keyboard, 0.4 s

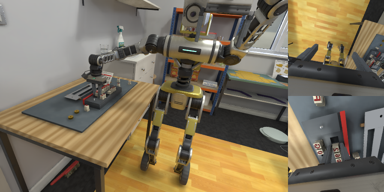R -258 425 866, 0 100 0, -95 0 30, 26. L 230 28 495, 0 100 0, -95 0 31, 110. Base. Camera 491, 4 43 90, 100 -9 0

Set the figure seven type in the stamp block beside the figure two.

R> a2 r31 w8 e2
